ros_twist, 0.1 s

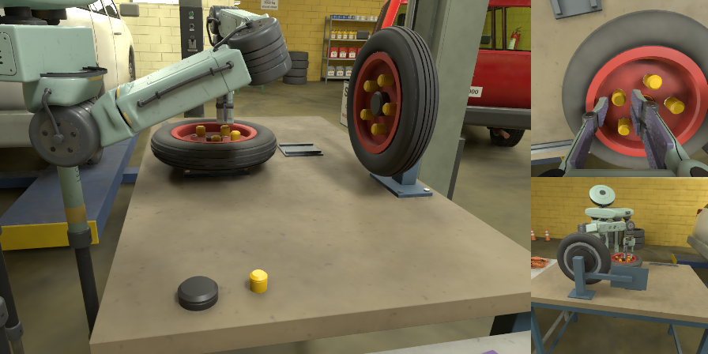R 408 410 129, 1 0 -100, 17 -99 0, 36. Base. Camera 652 -634 357, -11 93 -35, 99 13 3

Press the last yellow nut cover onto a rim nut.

twist: {linear: {x: 0.039, y: -0.114, z: 0.162}, angular: {x: 0.00, y: 0.00, z: 0.00}}
gripper: {position: 0.038}
cmd_vel: {linear: {x: 0.000, y: 0.000}, angular: {z: 0.00}}
